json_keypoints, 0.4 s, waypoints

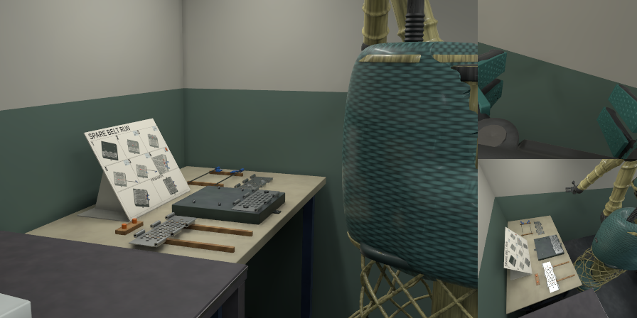R 440 -641 1278, 27 -88 -39, -95 -31 3, 112. Base. Camera -523 1285 1348, 64 -74 -18, -76 -66 0
{"arm": {"points": [407.9, -535.1, 1324.9, 503.2, -620.4, 1276.0, 377.8, -661.1, 1280.6]}, "base": [0.0, 0.0, 0.000]}

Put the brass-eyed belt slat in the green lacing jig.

{"arm": {"points": [424.6, -534.1, 1318.4, 520.3, -617.9, 1267.7, 395.5, -660.3, 1273.9]}, "base": [0.3, 0.0, 0.000]}
